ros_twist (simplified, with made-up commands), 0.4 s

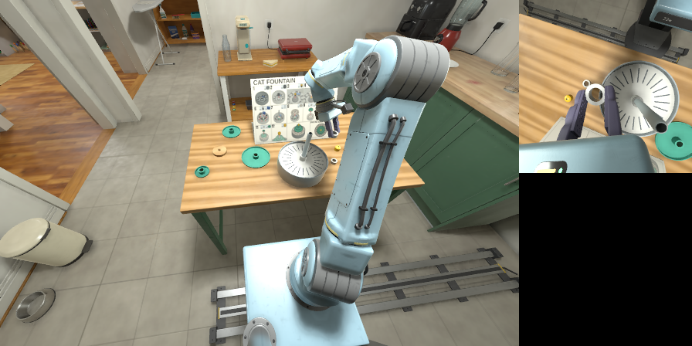R 480 -150 1071, -49 -30 -82, -51 86 -1, 26. Base. Camera 14 176 1491, 60 -7 -80, -12 -99 0

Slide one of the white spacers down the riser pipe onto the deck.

twist: {linear: {x: 0.008, y: 0.184, z: 0.075}, angular: {x: 0.00, y: 0.00, z: 0.00}}
gripper: {position: 0.016}
cmd_vel: {linear: {x: 0.000, y: 0.000}, angular: {z: 0.000}}
